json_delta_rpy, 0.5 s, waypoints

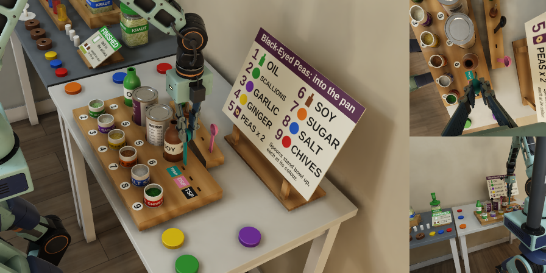R 483 -135 158, 0 0 -100, 100 -1 0, 14. Base. Camera 21 -940 951, 41 64 -65, 86 -50 5

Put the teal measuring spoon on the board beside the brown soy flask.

{"arm": {"position": {"x": -2.6, "y": 2.0, "z": -20.2}, "rotation": {"roll": 0.0, "pitch": 0.0, "yaw": -0.5}, "grip": 0.06}, "base": {"forward": -0.1, "left": 0.0, "turn_left": 0.0}}
